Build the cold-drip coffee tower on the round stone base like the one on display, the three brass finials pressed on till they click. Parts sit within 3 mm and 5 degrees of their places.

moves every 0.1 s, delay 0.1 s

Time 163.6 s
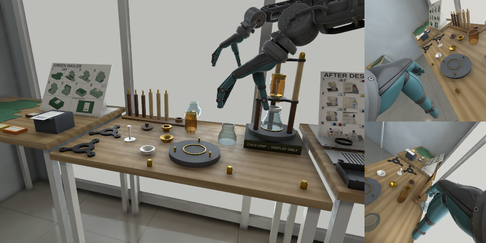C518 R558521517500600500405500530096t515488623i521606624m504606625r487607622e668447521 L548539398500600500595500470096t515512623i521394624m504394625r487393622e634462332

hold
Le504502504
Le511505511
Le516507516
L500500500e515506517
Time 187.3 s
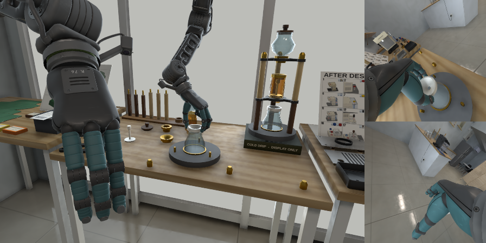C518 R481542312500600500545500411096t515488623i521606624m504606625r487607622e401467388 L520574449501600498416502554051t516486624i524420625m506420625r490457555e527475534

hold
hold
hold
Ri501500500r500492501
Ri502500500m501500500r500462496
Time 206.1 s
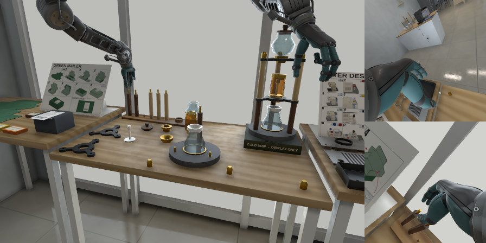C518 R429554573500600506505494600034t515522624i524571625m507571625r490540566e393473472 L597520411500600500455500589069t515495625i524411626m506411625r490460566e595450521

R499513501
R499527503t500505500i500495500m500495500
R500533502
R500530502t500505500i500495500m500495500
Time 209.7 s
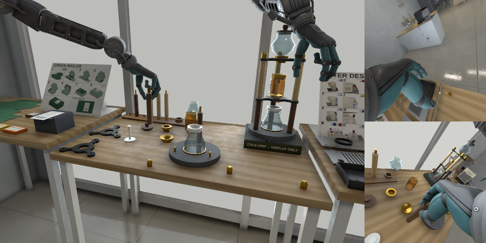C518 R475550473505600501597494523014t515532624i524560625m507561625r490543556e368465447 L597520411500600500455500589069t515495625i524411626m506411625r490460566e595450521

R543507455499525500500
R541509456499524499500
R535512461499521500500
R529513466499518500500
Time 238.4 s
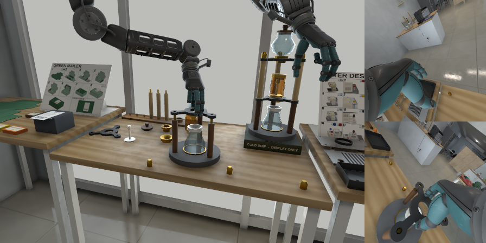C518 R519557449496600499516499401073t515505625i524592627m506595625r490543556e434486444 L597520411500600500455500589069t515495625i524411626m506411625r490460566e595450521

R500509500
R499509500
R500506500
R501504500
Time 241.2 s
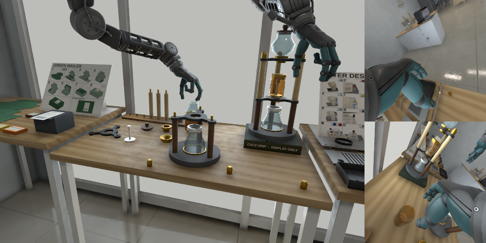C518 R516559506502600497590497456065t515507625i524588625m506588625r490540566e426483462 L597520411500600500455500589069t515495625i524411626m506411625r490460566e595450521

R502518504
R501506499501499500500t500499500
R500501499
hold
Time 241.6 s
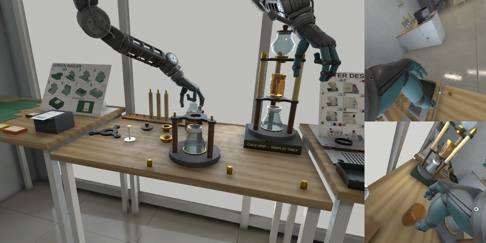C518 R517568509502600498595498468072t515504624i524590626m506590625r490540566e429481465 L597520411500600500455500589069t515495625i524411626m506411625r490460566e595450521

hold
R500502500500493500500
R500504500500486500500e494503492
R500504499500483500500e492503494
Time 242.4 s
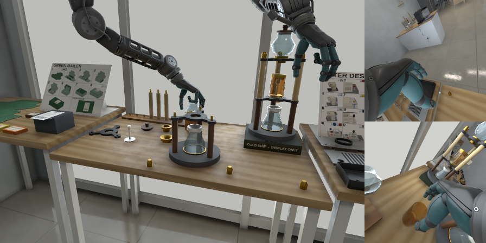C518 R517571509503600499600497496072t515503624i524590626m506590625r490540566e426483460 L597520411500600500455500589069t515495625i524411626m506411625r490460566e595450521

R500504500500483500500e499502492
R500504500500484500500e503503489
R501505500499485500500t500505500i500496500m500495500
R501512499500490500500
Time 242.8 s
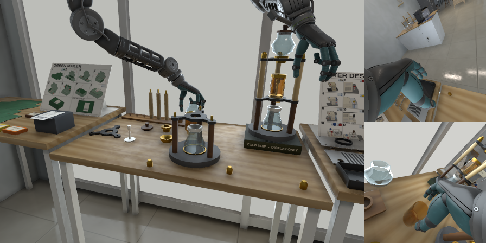C518 R517572509503600500598497520072t515503624i524590626m506590625r490540566e426484456 L597520411500600500455500589069t515495625i524411626m506411625r490460566e595450521

R500517500t500505500i500496500m500495500
R500515501t500505500i500495500m500495500
R500510501m500495500
R501505500t500504500i500495500m500495500
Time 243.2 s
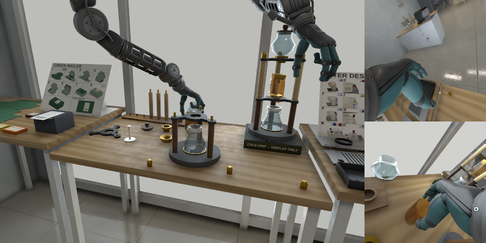C518 R517578509503600500596497529061t515509624i524585626m506584625r490540566e431484454 L597520411500600500455500589069t515495625i524411626m506411625r490460566e595450521

Rt500504500i500495500m501495500
Rt500499500i500495500m501495500
Ri500495500m500501500
Rt500506500i500498500m500498500
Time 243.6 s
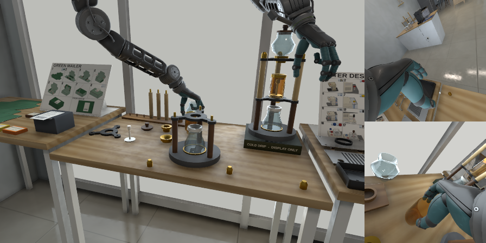C518 R518579509503600500596497529054t515510624i524579626m507579625r490540566e432484455 L597520411500600500455500589069t515495625i524411626m506411625r490460566e595450521

R499499500t501516499i500496500m500495499r500500497
R499492499500502500500t501524497i499492499m500490498
R500482499500504500500t501523496i499490498m499489497r500500497
R499469498500510500500t501523496i499488498m499487497r500500497
R497457494500517500500
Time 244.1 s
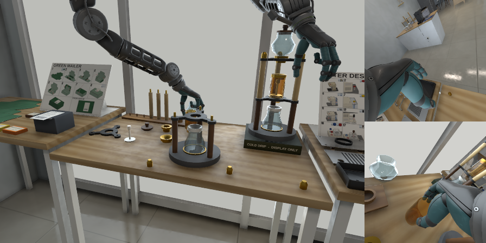C518 R518576509503600500597497526051t515513624i524579626m506579625r490540563e429485454 L597520411500600500455500589069t515495625i524411626m506411625r490460566e595450521

R492450486500523500500i499488498m500487497r500500497
R489448477499527500500r500501497
R487452469499529500500
R487457465499530500500r500501497
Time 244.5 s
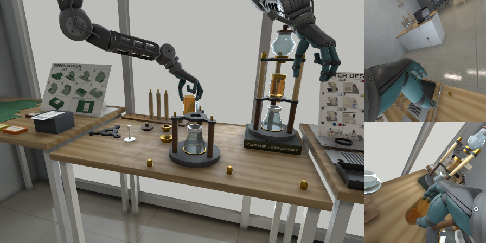C518 R515556503502600499600497495051t515513624i524578625m506579625r490541559e414483458 L597520411500600500455500589069t515495625i524411626m506411625r490460566e595450521

R488463461499530501500
R491467459500530501500
R496470455500530500500r500501499
R501474452499530500500
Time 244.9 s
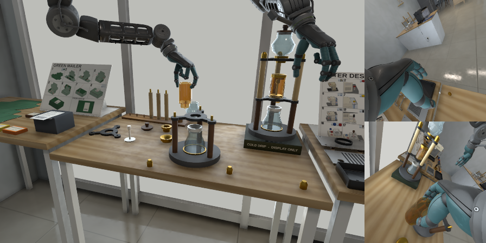C518 R510539487501600499588498453051t515513624i524578625m506579625r490542557e403480464 L597520411500600500455500589069t515495625i524411626m506411625r490460566e595450521

R509481447499530500500
R516489444499528500500
R519499446499520500500
R519508454500511501500
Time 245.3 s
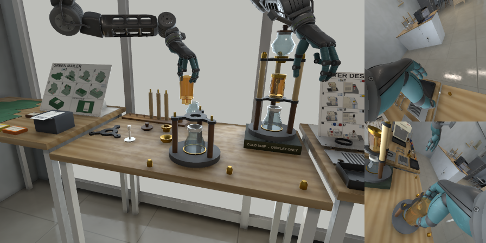C518 R512531465501600498560498420051t515513624i524578625m506579625r490542556e407479469 L597520411500600500455500589069t515495625i524411626m506411625r490460566e595450521

R514511467
R510510479
R504507490499500499500
hold
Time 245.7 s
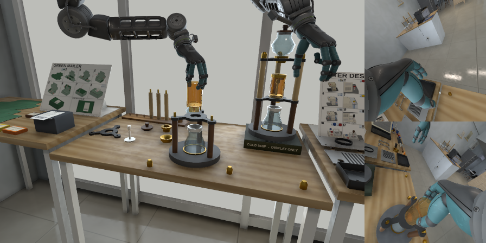C518 R518535450499600498552499415051t515513624i524578625m506579625r490542556e414481466 L597520411500600500455500589069t515495625i524411626m506411625r490460566e595450521

hold
hold
R502501502500500501500
R503504503
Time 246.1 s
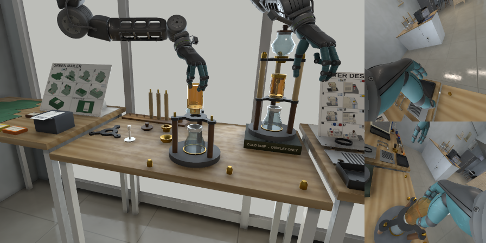C518 R519535449500600497552498415051t515513624i524578625m506579625r490542556e414481465 L597520411500600500455500589069t515495625i524411626m506411625r490460566e595450521

R502505502
R500504500
R500502500
hold
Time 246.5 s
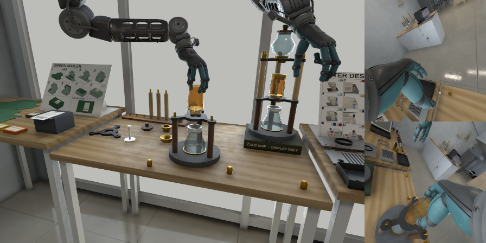C518 R519537449499600497552498415051t515513624i524578625m506579625r490542556e415481465 L597520411500600500455500589069t515495625i524411626m506411625r490460566e595450521

hold
hold
R501501499
R501502499500500501500
R500503499
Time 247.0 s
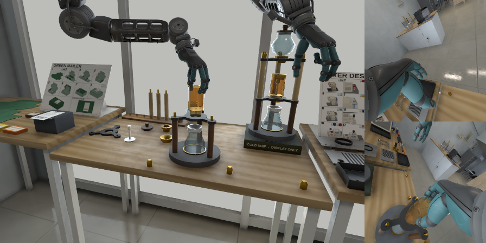C518 R519538449499600497552498415051t515513624i524578625m506579625r490542556e415481465 L597520411500600500455500589069t515495625i524411626m506411625r490460566e595450521

R500503499
R500504500
R500503500
R500502500
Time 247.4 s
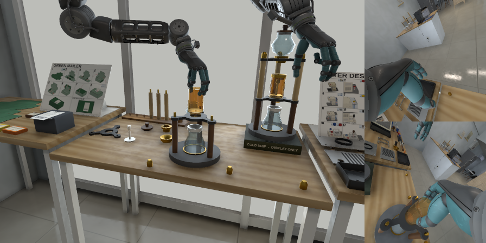C518 R519539449498600497552499415051t515513624i524578625m506579625r490542556e416481465 L597520411500600500455500589069t515495625i524411626m506411625r490460566e595450521

hold
hold
hold
R500502500
R500504500499500499500
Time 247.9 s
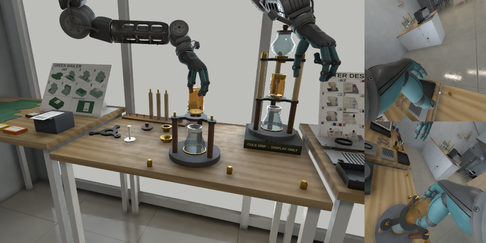C518 R519540449499600497552499415051t515513624i524578625m506579625r490542556e416481465 L597520411500600500455500589069t515495625i524411626m506411625r490460566e595450521

R500506500
R500507500
R500506500
R500504500t501518498i499491499m500491498
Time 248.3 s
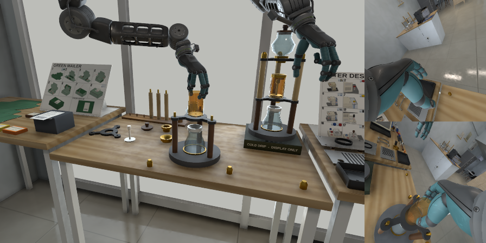C518 R519543449499600496552497415051t515513624i524578625m506579625r490542556e416482464 L597520411500600500455500589069t515495625i524411626m506411625r490460566e595450521

Rt500506500i499497500m500497500
Rt500499500i500501500m500501500
Rt500497500i500503500m500503500
Rt500496500i500505500m500505500
Rt500492500i500510500m500510500r500499504
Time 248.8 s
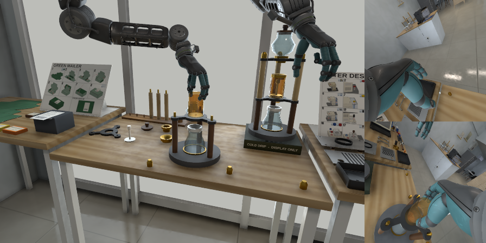C518 R519543449499600497552497415055t515511625i524580625m506581626r490542556e416482464 L597520411500600500455500589069t515495625i524411626m506411625r490460566e595450521

Rt500494500i500508500m500507500r500499505
Rt500497500i500504500r500499505
R500499500r500499506
R500494500t500501500r500499505
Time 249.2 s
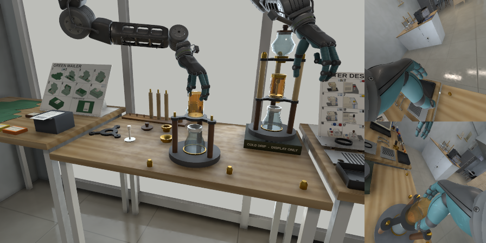C518 R519543449499600497552497415070t515504625i524589626m506589626r490541561e416482464 L597520411500600500455500589069t515495625i524411626m506411625r490460566e595450521

R500488500t500505500i500495500m500494500
R499484500t500511500i500489500m500488500
R496483499t500511500i500489500m500488500r500500501
R485485499t500510500i500488500m500488500
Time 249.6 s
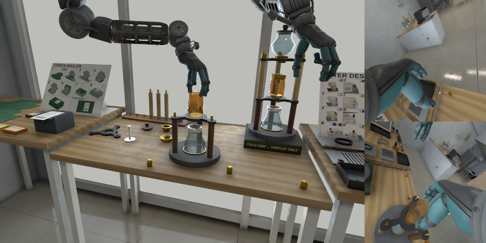C518 R519539449500600497552497415060t515509625i524584626m506583626r490540565e415481465 L597520411500600500455500589069t515495625i524411626m506411625r490460566e595450521

R472489499t500509500i500489500m500494500
R457497501t500509500i500494500m500494500
R447504504500501500500t500500499m500497499
R443512508499502499500t500507498i499494499m500492498r500500498
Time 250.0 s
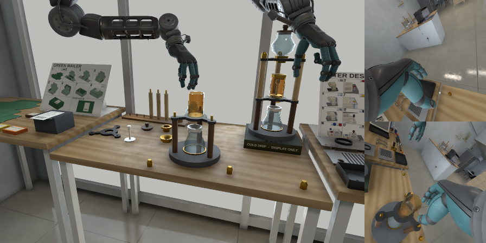C518 R508534449500600497552497415035t515521625i524570626m506572626r490540566e404479465 L598520411500600500455500589069t515495625i524411626m506411625r490460566e595450521

R445519513499502498500t500504499i500497499m500498499r500500499e453484489
R448525518499502499500t501512498i499494499m500496499r500500498
R451529521499502499500t500500501i500502500m500502501r500500501
R454532525499503499500t500502500i500499500m500498500r500500501
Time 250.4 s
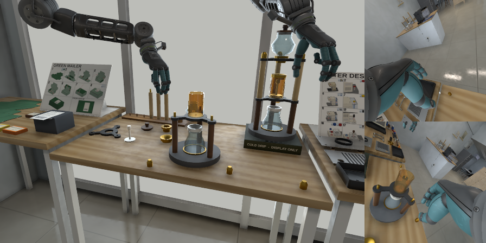C518 R485542454501600496550496413024t515528623i523566625m506567624r490540565e384473462 L597520411500600500455500589069t515495625i524411626m506411625r490460566e595450521

R457535527499503499500t499495501i501503501m500502501
R461537529499502499500
R464538531499501499500
R467539533i500501500
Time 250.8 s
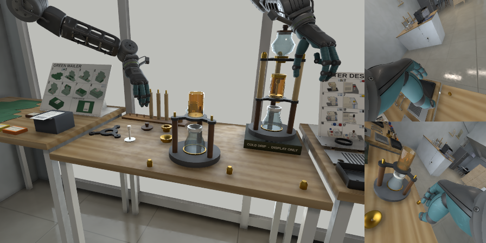C518 R466556466503600494546493412026t515526624i524567625m506568625r490540566e377468462 L597520411500600500455500589069t515495625i524411626m506411625r490460566e595450521

R469539533e511505506
R474534531e514506506
R478529525
R484521520
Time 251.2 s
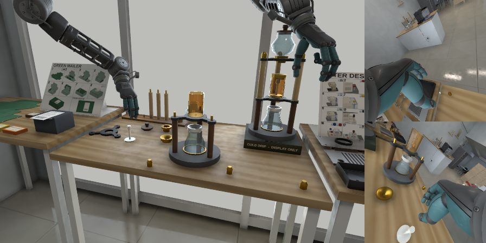C518 R453572480504600493546492412028t515525624i524568625m506568625r490540566e381469465 L597520411500600500455500589069t515495625i524411626m506411625r490460566e595450521

R489515513
R494507506
hold
hold
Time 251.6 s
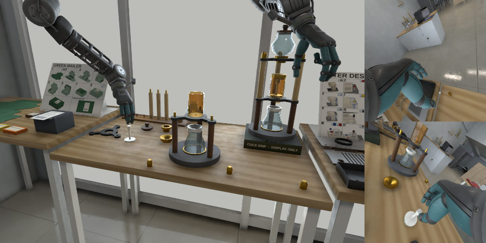C518 R448579486504600493546492412028t515525624i524568625m506568625r490540566e385471467 L597520411500600500455500589069t515495625i524411626m506411625r490460566e595450521

hold
R501505500
R501510500
R501513500
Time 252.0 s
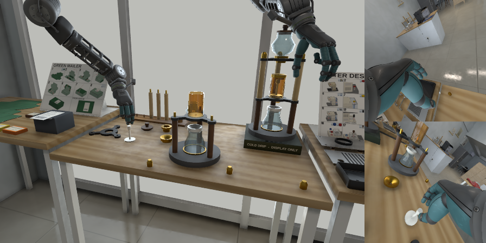C518 R448580486503600493546493412028t515525624i524568625m506568625r490540566e385471468 L597520411500600500455500589069t515495625i524411626m506411625r490460566e595450521

R501512499t500504500i500495500m500495500
R501509499
R500505500t500504500i500494500m500495500
R500502501t500503500i500494500m500495500
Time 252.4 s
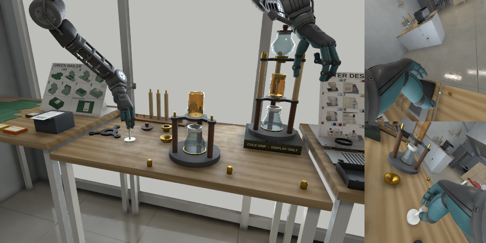C518 R448585486504600493546492412021t515528624i524564626m506564625r490540566e389473468 L597520411500600500455500589069t515495625i524411626m506411625r490460566e595450521

Rt500503500i500494500m500495500
Rt500503500i500494500m500495500
Rt500504500i500494500m500495500
Ri500494500m500495500
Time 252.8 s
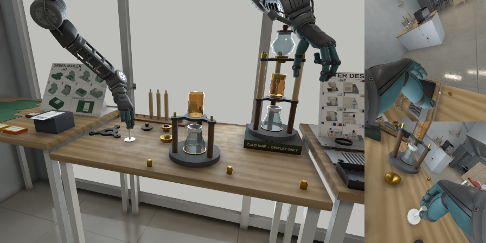C518 R448585486504600493546492412012t515531624i524557626m506558626r490540566e390473468 L597520411500600500455500589069t515495625i524411626m506411625r490460566e595450521

Rt500502500i499498499m500499499
Rt501507498i498497498m500497498r500500499
R500499500t501513496i498495498m500495497r500500497
R502493499t501515495i499494497m500493497
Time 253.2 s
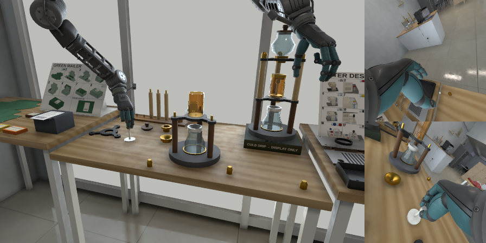C518 R448585486503600493546493412009t515532624i524555626m506557625r490540565e390473468 L597520411500600500455500589069t515495625i524411626m506411625r490460566e595450521

R504485498i499492497m499492496r500500497
R511473498r500500497e485493498
R519464496e483492498
R527455493m500492497r500500497e484491500
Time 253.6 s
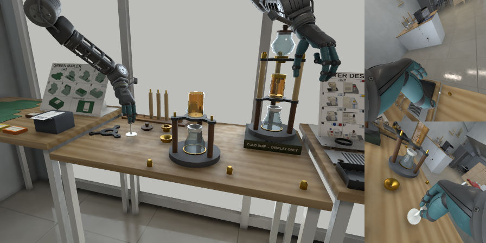C518 R451577485503600494546493412007t515533624i524554625m506557625r490540561e386471468 L597520411500600500455500589069t515495625i524411626m506411625r490460566e595450521

R532450491e486490503
R535448488i498494498r500501497e491492504
R536448486e496494505
R537450483e501497507
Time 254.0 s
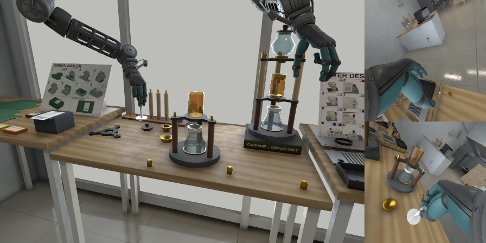C518 R465555481503600494546493412007t515533624i524554625m506557626r490541558e380467469 L597520411500600500455500589069t515495625i524411626m506411625r490460566e595450521

R538452482500501500500r500501499e506500509
R541454480
R543457478
R545461476
